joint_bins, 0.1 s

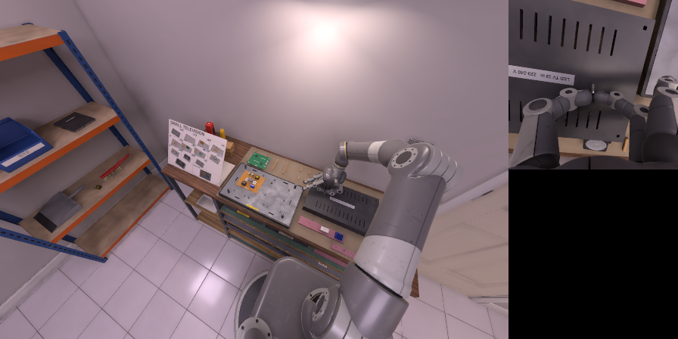R joints 9 61 24 80 -41 70 -98, 625 71 908, -27 2 -96, -13 99 5, 2, tips 0 -14 158, 30 115 165, 0 11 160, -30 115 165. Torso joints 879. Base. Head 28 52. Camera 6 192 1741, 54 29 -79, 47 -88 0

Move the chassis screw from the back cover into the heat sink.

128 128 128 128 128 128 128 0 128 128 128 128 128 129 128 128 128 128 128 129 128 128 128 128 128 128
